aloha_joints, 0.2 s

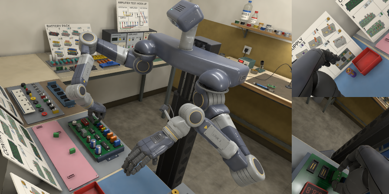R joints 41 99 -118 93 -54 89 42, 342 -224 48, -1 -1 -100, -100 3 1, 10, tips 15 29 124, 15 64 125, 7 45 63, -10 43 56, -22 42 51. L joints 73 62 -64 128 56 -84 27, 440 235 191, 19 -4 -98, -96 20 -20, 96, tips 15 12 123, 21 -106 124, 4 -106 125, -13 -107 122, -28 -104 102. Torso joints 561. Base. Camera 832 599 741, -62 -62 -48, -75 64 14
[1.279, 1.083, -1.120, 2.239, 0.978, -1.463, 0.468, 1.00, 0.015, 0.012, 0.123, 0.021, -0.106, 0.124, 0.004, -0.106, 0.125, -0.013, -0.107, 0.122, -0.028, -0.104, 0.102, 0.714, 1.734, -2.060, 1.618, -0.944, 1.559, 0.733, 0.11, 0.015, 0.029, 0.124, 0.015, 0.064, 0.125, 0.007, 0.045, 0.063, -0.010, 0.043, 0.056, -0.022, 0.042, 0.051, 0.561, 0.000, 0.000, 0.000]

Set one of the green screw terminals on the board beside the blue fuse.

[1.279, 1.084, -1.120, 2.239, 0.978, -1.463, 0.468, 1.00, 0.015, 0.012, 0.123, 0.021, -0.106, 0.124, 0.004, -0.106, 0.125, -0.013, -0.107, 0.122, -0.028, -0.104, 0.102, 0.714, 1.732, -2.061, 1.618, -0.945, 1.556, 0.732, 0.14, 0.015, 0.026, 0.124, 0.015, 0.067, 0.125, 0.007, 0.044, 0.063, -0.010, 0.041, 0.056, -0.021, 0.041, 0.052, 0.561, 0.000, 0.000, 0.000]
